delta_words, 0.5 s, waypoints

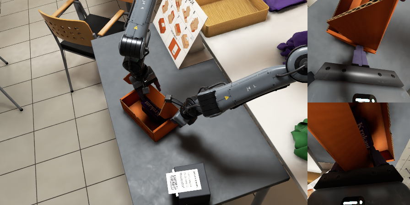R -120 918 768, 16 98 9, -89 18 -41, 67. L -24 970 656, -41 86 31, 59 -1 80, 0. Base. Camera 1052, -9 79 61, 99 11 0

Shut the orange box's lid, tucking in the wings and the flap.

R right 4 down 1 tipaway 0 close 2 L right 4 down 1 B500500500
